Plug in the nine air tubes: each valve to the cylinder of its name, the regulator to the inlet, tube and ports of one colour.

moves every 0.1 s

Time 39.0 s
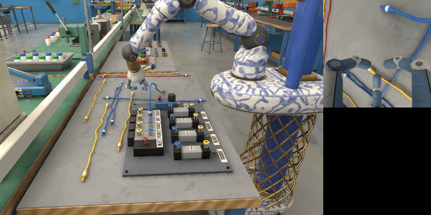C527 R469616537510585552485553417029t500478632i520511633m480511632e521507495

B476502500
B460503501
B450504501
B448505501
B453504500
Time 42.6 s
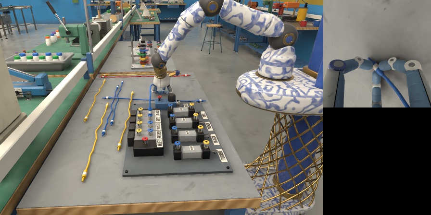C527 R500628549509585552485553416014t500482633i511506634m487506633e546515499

Rt500505498i496498496m504499496
Rt500507497i493497494m507497494
Rt500505497i492497494m508497495
R500499500i493497495
R500496500t500501500
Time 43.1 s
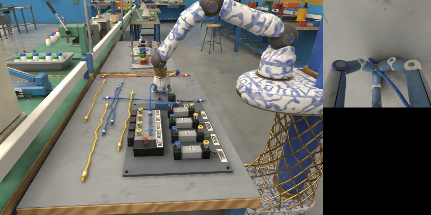C527 R500627549509585552485553417009t500488629i511505632m488505632e546515499

R500492500
R500488500i492498495
R500486500m507499496
R500483500i492499496
R500483500
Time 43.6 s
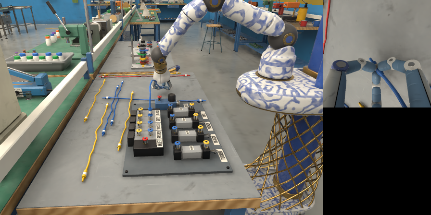C527 R500620549509585552485553416008t500488630i511504632m488505631e548510500

R500488500
Ri492499495
hold
Rt500500501
R500498500i491500495m508500496
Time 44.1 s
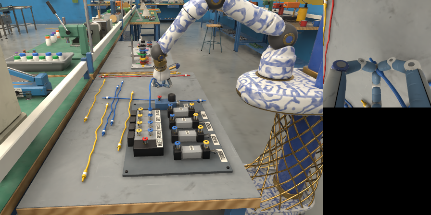C527 R500618549509585552485553416008t500488630i511504632m488505631e549508500

R500490500m508500495
R500480499
R501471494496501499500
R502466487490503497500
R502467480481505496500
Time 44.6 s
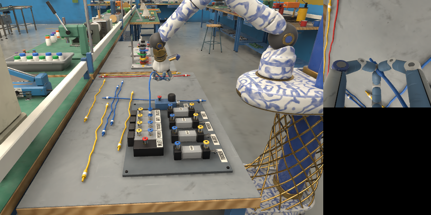C527 R500606545512589544484545412009t500488631i511505632m488506631e554501502

R502472475472507495500
R502477473466508497500
R503481474465509500500
R504484473466511505500
R504487472468512508500
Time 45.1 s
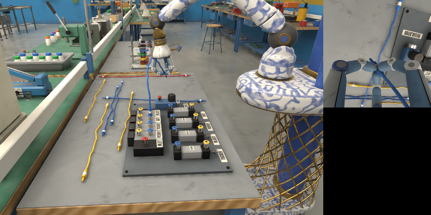C527 R502596529512598487469491405009t500488631i510505632m488506631e562494521

R505490469469514511500
R506494466472517514500
R507499461476521517500m509499495
R508504456481523517500
R508508449487520514500
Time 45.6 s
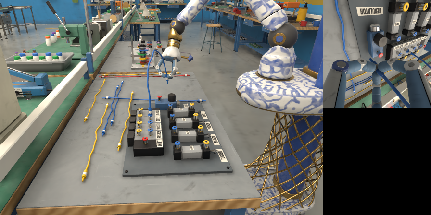C527 R503595508475584451452446431009t500488631i510505632m488506631e576487534

R508509445493515510500e510496507
R507508445497509505500i491500495e500499498
R506506451m509500495e493502493
R504506458t500499500e490504492
R502506466i492500495m508500496
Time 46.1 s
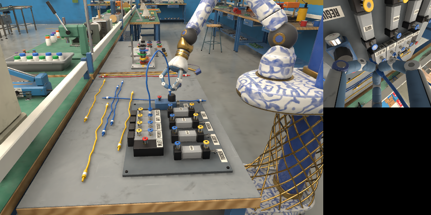C527 R505598483465580451449440439009t500487631i510505632m488506631e576486533

R502506474t500501499i494497496m507497496
R501506481
R501504490t500502499
hold
hold
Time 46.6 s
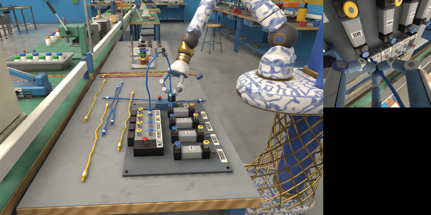C527 R505601476465580451449440439008t500488630i511504632m488505631e573489532

Ri492499495
Rm507499496
hold
hold
R502504501503500498500t500502499i491498494m508498495
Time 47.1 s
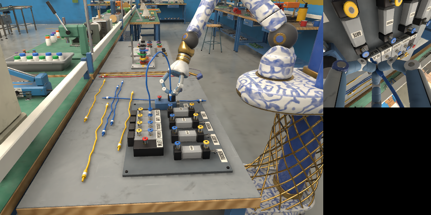C527 R505601476465580451448440439008t500488630i511504631m488505631e573489532

R503507503506500497500t500504497i488496491m512496492
R502508502505500497500i487496491
R500507501
R497506500t500503499
R496505499m513496492
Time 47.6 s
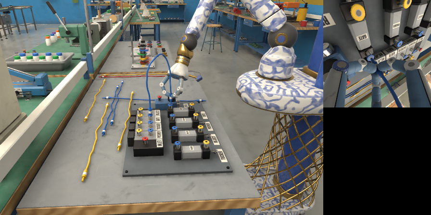C527 R505605477468583455447445436007t500490628i511504631m488504631e570488527

R497504499
R500503500m513497491
hold
R501501500
Ri486496490
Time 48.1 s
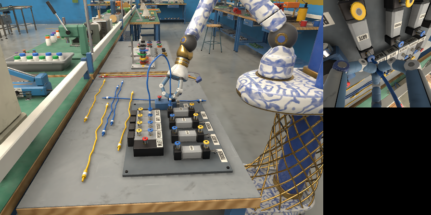C527 R505606477468583455447445436007t500490629i511504631m488504631e569489527

Rt500502500m513497491
hold
Rm514497490
hold
R500501499501500499500t500501501i487497491m513498491
R500502499507500495500t500500501i488498492m512499492
R500502499513499491500t500499502i489499493m511499493
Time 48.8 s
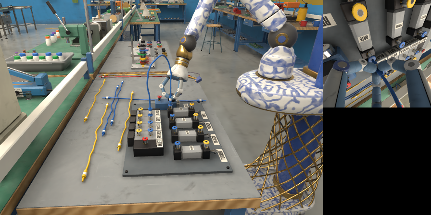C527 R506606477470586458445449434007t500490630i511504631m488505631e569487521

R499500498516499489500t500499501m510499494
R499500500517500489500t500500499i492497495m507497496
R499500501518500489500
R500500500518500488500m507497496
R500500500518500488500i492498496
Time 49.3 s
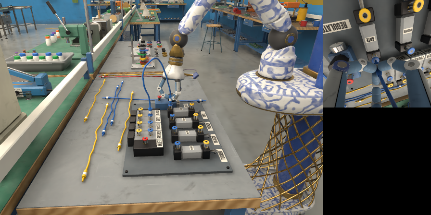C527 R506606477489598484439481423007t500490629i511504631m488505631e568486489

R500501501517500489500i493498496m507498496
R500501501512500493500
hold
hold
Ri491497494m508497495
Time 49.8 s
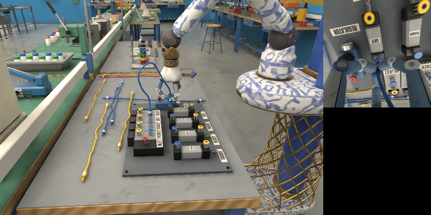C527 R506606477500600500438500422008t500489629i512504632m488505631e567490479

Rt500503498i488495491m512495492
R500503501i487495491
R500504501t500503498
R501506501
R501507502
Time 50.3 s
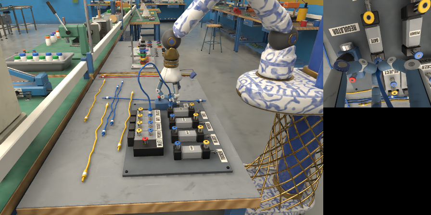C527 R506607477500600500438500422007t500490628i512504631m488504631e566490479

R501506502
hold
hold
R501502501t500507496i481492485m518492486
Rt500510492i477490479m523490480
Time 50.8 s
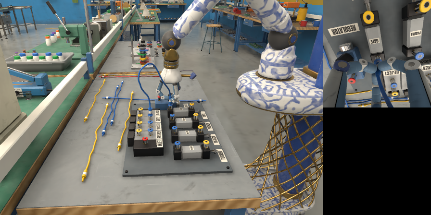C527 R506608477500600500438500422007t500491628i512504631m488505631e566491479

R501504501
R501505501t500510492
R502506501i476489479
R502508501t500510493
R501510501
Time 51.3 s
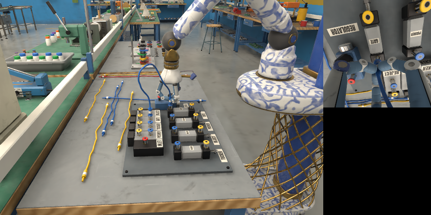C527 R506608477499600500438499422007t500491628i512504631m488505631e566491479

R501511501
R501513502
R502515502
hold
hold
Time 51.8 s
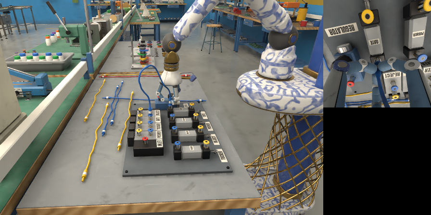C527 R506610477499600500438499422007t500491628i511505631m488505630e565492479

R501507501
R501505501t500508495i481491485m518491486
Rt500503498i493496496m507497496
R501505501t500499500i500500501m501500500
Ri501501500m499501500
R501504501t500497500i502501500m498501500
Rt500497500i502502499m498501500
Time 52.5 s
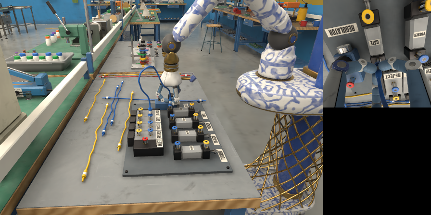C527 R506611477500600500438500422010t500489628i513505632m487506631e565492478

Rm498501500
Ri501501500
Rt500498501i503502501m498502501
R501496500t500493503i505504501m496504501
R500492500t500492503i505504501m496504501
R500493500t500493503i504503501
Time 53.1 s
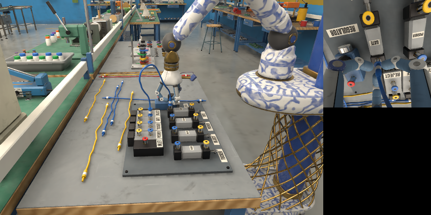C527 R506609477500600500438500422023t500481630i518509632m482510632e565491479

Rt500496502i502502501m498502501
R500500500
Rt500499501
hold
R501499501
R505496507
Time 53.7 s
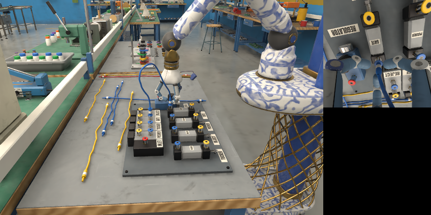C527 R506609477500600500438500422029t500477633i520511633m481511633e566491479

R510492515
R514487524
R514484531500502500500
R507481536499512501500
R500480537498523502500
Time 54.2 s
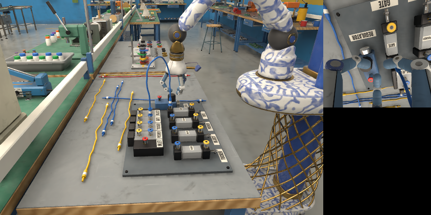C527 R512602490499600499433499426029t500477633i520511633m481511633e571483486

R495481535497531502500e507491511
R493483531496534503500e505494508
R491486527496534503500e504496507
R492487525495533503500e502498506
R491488523495534502500e501498505
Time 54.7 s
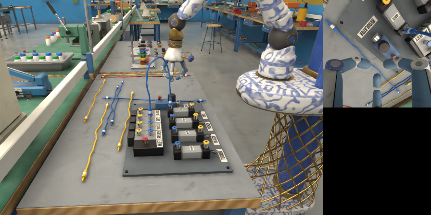C527 R509594506492600494403491476029t500477633i520511633m481511633e574480491

R491488522495534502500
R491489521495534502500
R492489520494534502500
R492490519494533502500
R492491519494533502500
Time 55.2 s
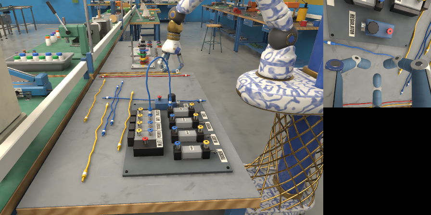C527 R504588517484598491408488537029t500477633i520511633m481511633e574480493

R491493520494534502500
R490494519493534502500
R489495518492533502500
R488497518492532502500
R487499517492533502500e492507499
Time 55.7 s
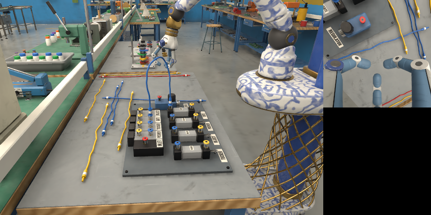C527 R499585527475596490446495584029t500477633i520511633m481511633e572481495

R487502516492533502500e490509498
R486504514492533503500
R485507513491533503500
R485509512491532503500
R485511511490532503500
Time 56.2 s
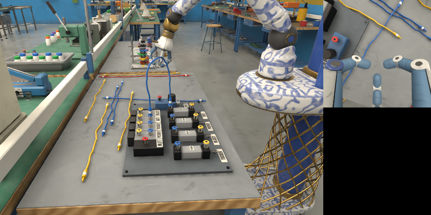C527 R491587534466594492503509600029t500477633i520511633m481511633e566486495

R484512509490533503500
R484513507489532503500
R484515506489532503500
R485516506489532503500
R484517506489532503500e487517496
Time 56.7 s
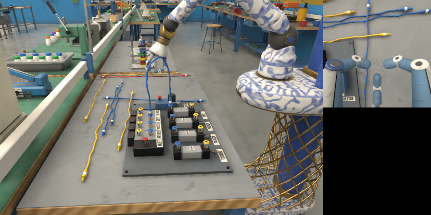C527 R482595538458591496555529578029t500477633i520511633m481511633e560493495

R483517506488532504500e487518496
R482518506488532505500
R482519507488532505500
R480520507488531505500
R479522507487530505500
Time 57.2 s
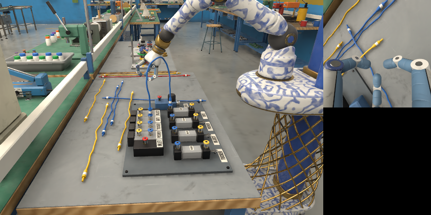C527 R473604542451587502584546528029t500477633i520511633m481511633e552504495

R478523507488528505500
R479522507490524504500
R483518506494516503500
R487513504497508502500
R493507502
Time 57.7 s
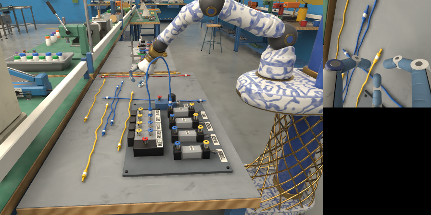C527 R463615546448585507584552489029t500477633i520511633m481511633e546515497

hold
hold
R500499500
hold
B505502500
B513507500
